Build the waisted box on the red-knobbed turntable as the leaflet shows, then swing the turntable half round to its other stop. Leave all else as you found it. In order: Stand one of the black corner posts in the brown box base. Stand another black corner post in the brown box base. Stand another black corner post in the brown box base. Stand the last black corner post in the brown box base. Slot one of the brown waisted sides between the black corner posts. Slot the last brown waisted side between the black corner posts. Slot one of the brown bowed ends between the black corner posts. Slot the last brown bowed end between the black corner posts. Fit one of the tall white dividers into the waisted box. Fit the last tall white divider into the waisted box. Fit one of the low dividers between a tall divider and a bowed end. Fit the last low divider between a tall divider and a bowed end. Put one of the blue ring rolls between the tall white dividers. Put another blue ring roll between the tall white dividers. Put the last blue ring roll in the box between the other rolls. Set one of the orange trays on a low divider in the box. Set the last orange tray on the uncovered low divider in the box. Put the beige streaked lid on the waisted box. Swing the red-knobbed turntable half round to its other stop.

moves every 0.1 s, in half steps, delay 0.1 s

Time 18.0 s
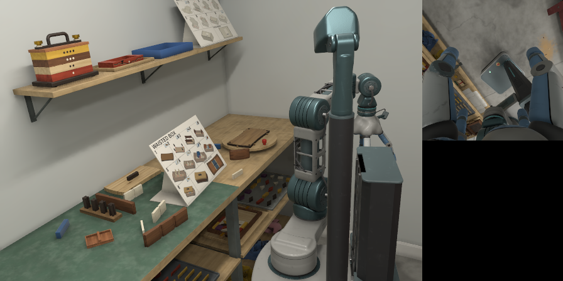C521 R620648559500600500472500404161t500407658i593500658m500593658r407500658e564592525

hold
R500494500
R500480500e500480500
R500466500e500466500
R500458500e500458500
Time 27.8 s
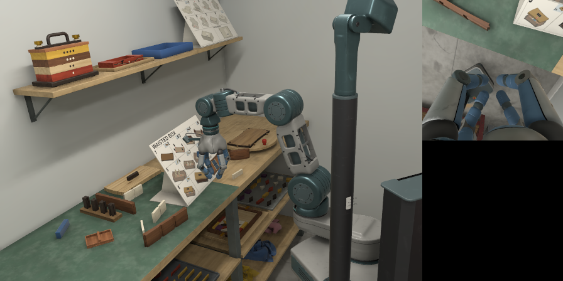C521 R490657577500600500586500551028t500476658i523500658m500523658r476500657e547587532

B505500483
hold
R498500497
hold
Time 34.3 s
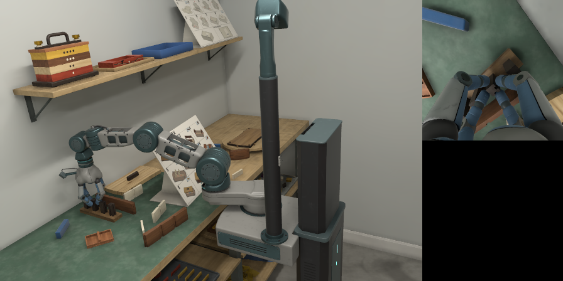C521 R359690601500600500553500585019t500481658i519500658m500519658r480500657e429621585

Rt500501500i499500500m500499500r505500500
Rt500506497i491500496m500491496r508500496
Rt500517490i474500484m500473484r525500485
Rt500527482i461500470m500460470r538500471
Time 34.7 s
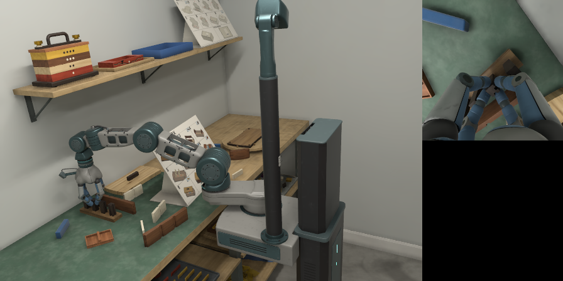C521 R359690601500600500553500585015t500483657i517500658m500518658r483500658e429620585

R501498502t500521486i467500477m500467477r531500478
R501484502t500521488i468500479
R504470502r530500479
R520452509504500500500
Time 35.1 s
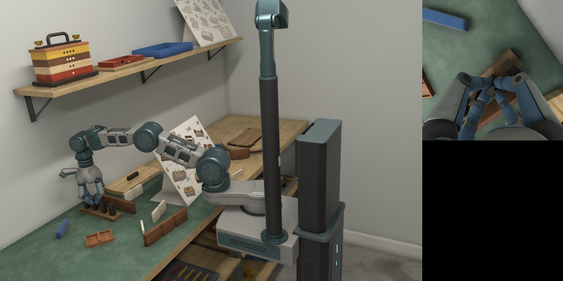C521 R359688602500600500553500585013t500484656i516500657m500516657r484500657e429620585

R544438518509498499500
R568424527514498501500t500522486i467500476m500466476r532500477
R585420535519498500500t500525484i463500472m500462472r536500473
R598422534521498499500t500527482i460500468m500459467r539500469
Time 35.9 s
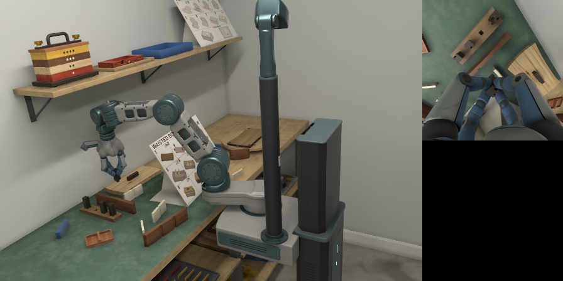C521 R390661609498598519552485584013t500485656i516500657m500516657r484500657e461589575

R600520425495512496500
R588534414491514496500
R583540410488514496500
R586542410488514496500
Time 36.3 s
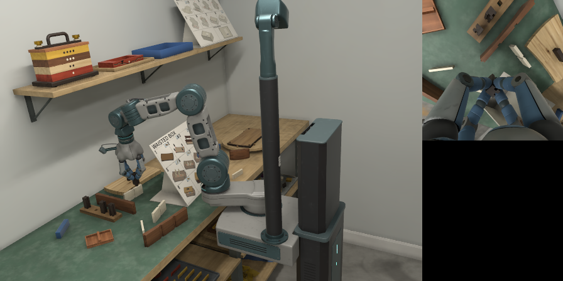C521 R410666593501599515559487579013t500485656i516500657m500516657r484500657e479584568

R589540415488514496500
R599536435486510497500
R612530465486508497500
R615518507489504497500
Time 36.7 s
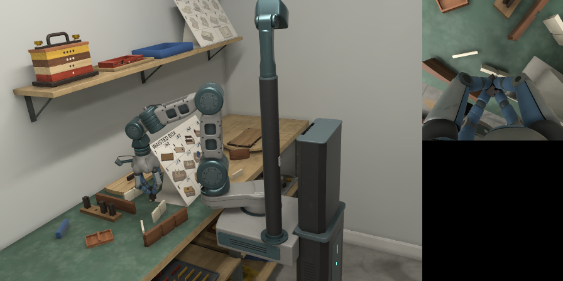C521 R430674578503600507565492575013t500485656i516500657m500516657r484500657e498584562

R608506542493500500500
R580498550495498499500
R551496541497498499500
R532496534499496498500e508510467
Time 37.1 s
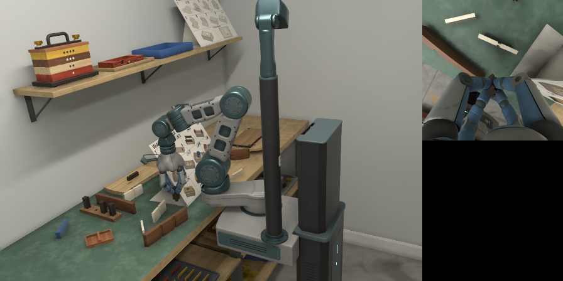C521 R449675585503600502566496575013t500485656i516500657m500516657r484500657e514590561

R531496532e487504440
R531494532500498500500e480502437
R541494545498496501500e477504444
R565492568498494501500e464506449
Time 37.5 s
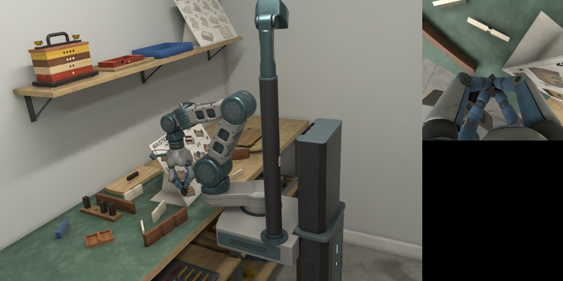C521 R456674592502600501564497577013t500485656i516500657m500516657r484500657e511591548

R583488585498494501500e452506464
R588488591498494501500e436500487
R589488596498494501500e422488517
R587490597500492500500e420474546
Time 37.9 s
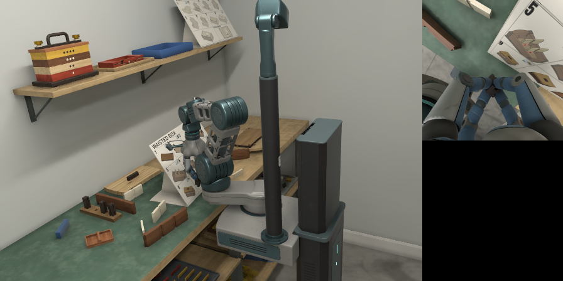C521 R473672609500600499560500580013t500485656i516500657m500516657r484500657e497591545

R587492597e439470572
R585494598502494499500
R585494598
R585496601502496499500
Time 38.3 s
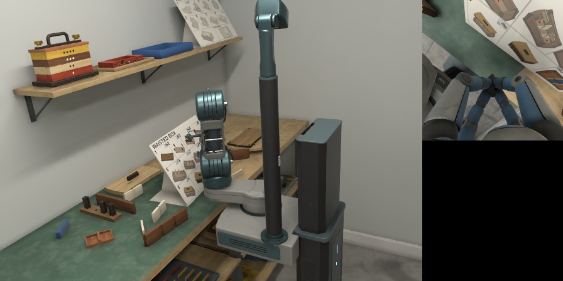C521 R491670629499600499557501582013t500485656i516500657m500516657r484500657e489586563

R582496600502496499500
R577498603502496499500
R572498606502496499500
R563500611
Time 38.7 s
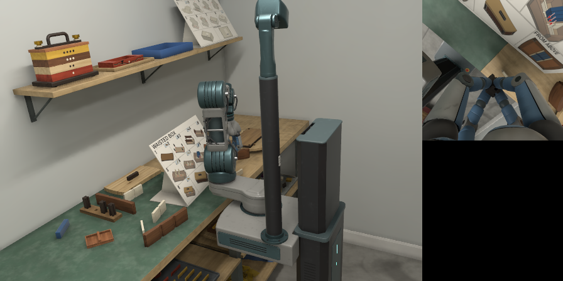C521 R508669650499600499554501584013t500485656i516500657m500516657r484500657e495583586

R554500615502498499500
R545502620t500527482m501458464r541500465
R537502623
R529504625
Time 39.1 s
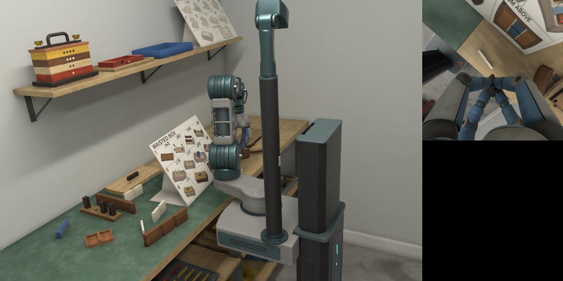C521 R521669678500600499553501585013t500484656i516500657m500516657r484500657e504585611

R523504626
R523504626
R525506625
R528510626
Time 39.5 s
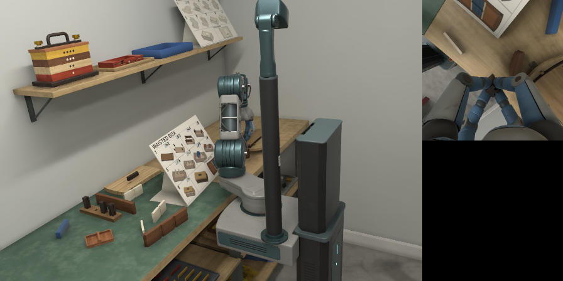C521 R526670701500600499553501585013t500484656i516500657m500516657r484500656e513594635

R529512621
R527512610
R523514587
R514522554
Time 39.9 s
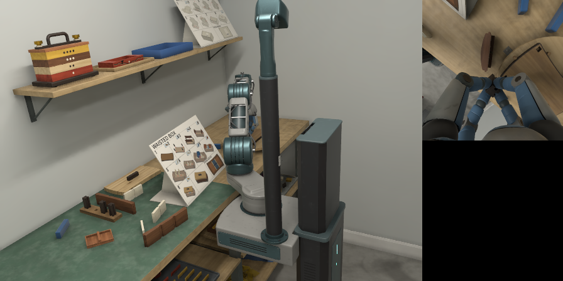C521 R533673725500600499553501585013t500484656i516500657m500516657r484500656e523610656

R505520527
R499510510t500526483i460500468m501459467r539500468
Rt500521488i466500476m501465475r533500476
Rt500519489i469500478m501468477r531500478
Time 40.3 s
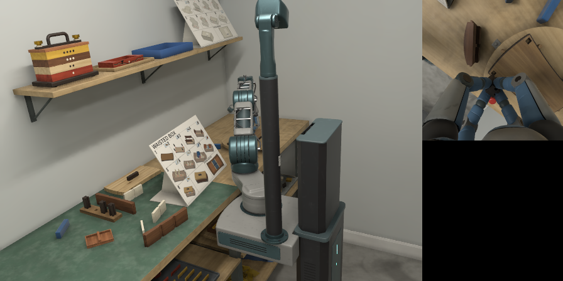C521 R534676730500600499553501585013t500484656i516500657m500516657r484500657e525614659

Rm501468477
Rm501468477
R498502501502500499500
R497506502
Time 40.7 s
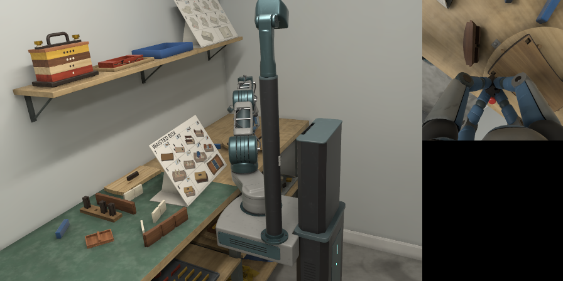C521 R534676730500600500553500585013t500484656i516500657m500516657r484500657e524614659

R496508500502500499500
R497510499
R500510500m501468477
R500510500m501468477
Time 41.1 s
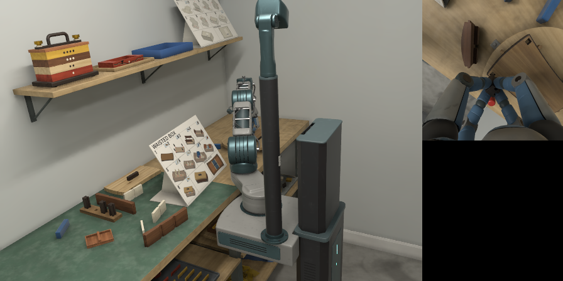C521 R534678730501600501553499585013t500484656i516500657m500516657r484500657e523614658

R500510500m501468477
R500510500m501468477
R500510500m501468477
R500510500m501468478
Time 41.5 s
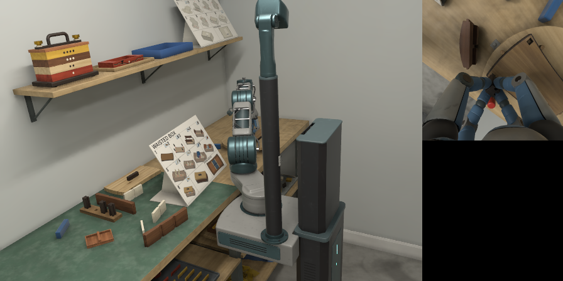C521 R534680730501600501553499585013t500484656i516500657m500516657r484500657e523614658

R500510500m501468478
R500510500m501467477
R500510500m501467477
R500510500m501468477
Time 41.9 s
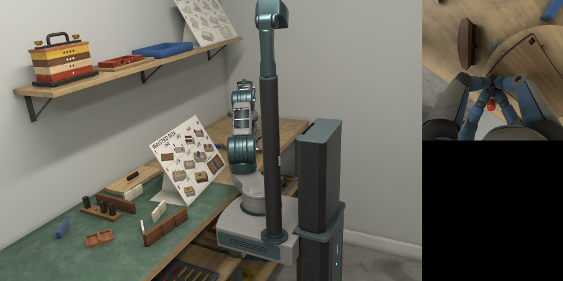C521 R534683730501600501553499585013t500484656i516500657m500516657r484500657e523614659

R500510500m501468477
R500508500m501467477
R500506500t500519490m501468478
Rt500522487i465500474m501464473r535500473
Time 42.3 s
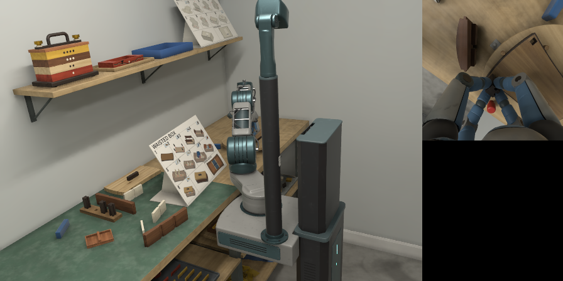C521 R534684730501600501553499585013t500484656i516500657m500516657r484500656e523614659

Rt500525485i461500470m501460469r538500469
Rt500527482i458500466m501457464r541500465
Rm501458464
R500500500m501458464
Rm501458464
Rm501458464
Rm501458464
Rt500518490i470500480m501470479r530500480
Rt500504498i492500496m500492496r508500496
Rt500498500i502500500m500502500r498500500
Rt500497500i503500500m500503500r497500500
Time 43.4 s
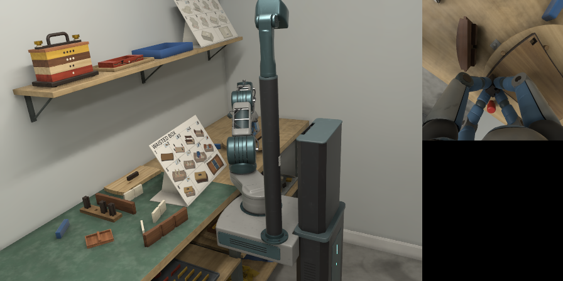C521 R534684730501600501553499585015t500483657i517500657m500517657r483500657e523614658

Rt500497500i503500500m500503500r497500500
hold
Ri502500500m500502500
Rt500498500i502500500m500502500r498500500
R500496500i502500500m500502500
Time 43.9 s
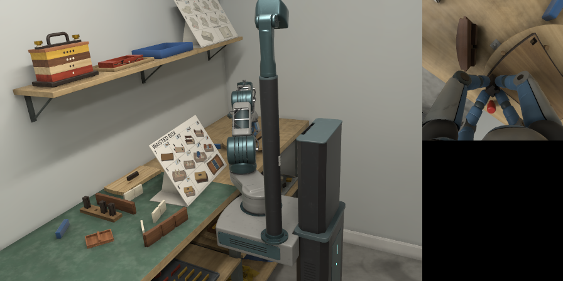C521 R534684730501600501553499585023t500479657i521500657m500521657r479500657e523614659

R500480500i502500500r498500500
R496460493t500498500i502500500m500502500r498500500
R486436473501502502500
R475422447
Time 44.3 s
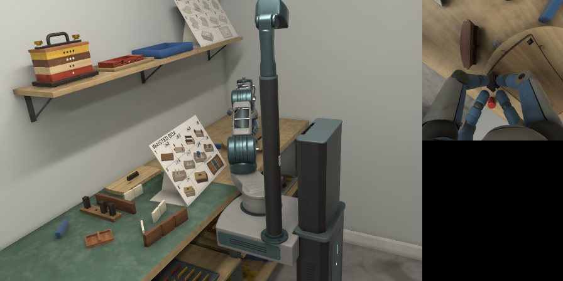C521 R533676728500600501554499584027t500477657i523500657m500523657r477500657e522611656

R463418424
R455428408499498503500
R449442397t500500501
R446456392
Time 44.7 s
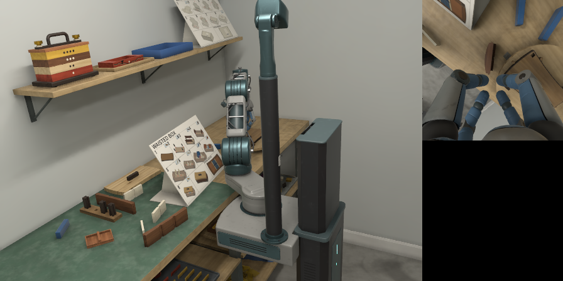C521 R524661710499600502553499585028t500477657i523500657m500523657r477500657e515595637

R442470390498500501500
R440480387498500504500
R442490386
R439498385
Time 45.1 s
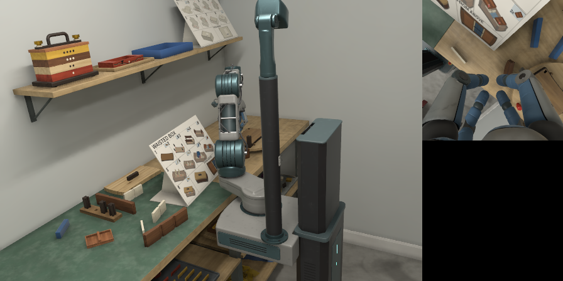C521 R511656687497600503553499585028t500477658i523500657m500523657r477500657e505586614

R436500387498500501500
R434500388499500503500
R434500388
R432500389498500504500
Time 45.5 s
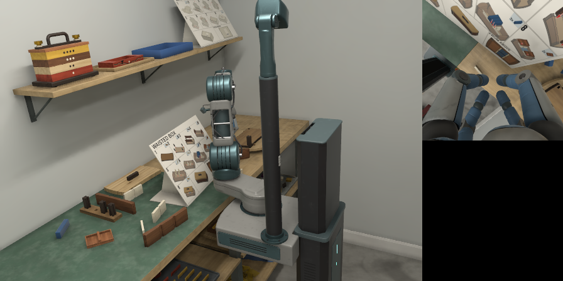C521 R498656663496600503553500585028t500477658i523500657m500523657r477500657e497583590

R429500391
R430502393
R426502395499500503500
R425500396
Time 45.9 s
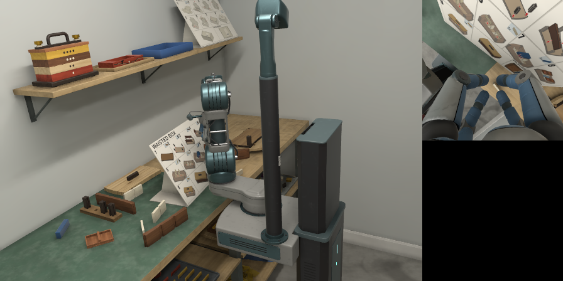C521 R482656641494600503553500585028t500477658i523500657m500523657r477500657e493585567

R423500397498498504500
R421500398
R420500399498500504500
R418500400
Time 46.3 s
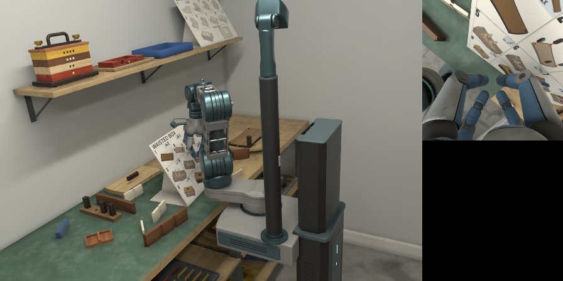C521 R466656619492600503553501585028t500477658i523500657m500523657r477500657e495588550

R417500403499500503500
R414502405499498503500
R412502409500498504500
R406502415
